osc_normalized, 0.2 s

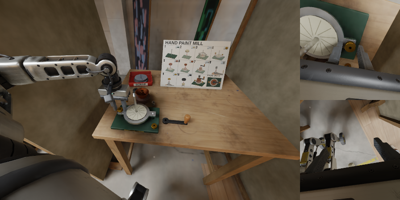R 269 -380 155, 0 0 -100, 0 -100 0, 110. L 349 300 69, 0 0 -100, -32 95 0, 36. Base. Head 25 42. Camera 116 35 414, 67 31 -67, 42 -91 0

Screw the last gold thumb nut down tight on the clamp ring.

[0.000, 0.000, 0.000, 0.000, 0.000, 0.000, -1.00, 0.004, -0.009, 0.171, -0.001, 0.000, 0.020, 0.34, 0.000, 0.000, 0.000, 0.000, 0.000]
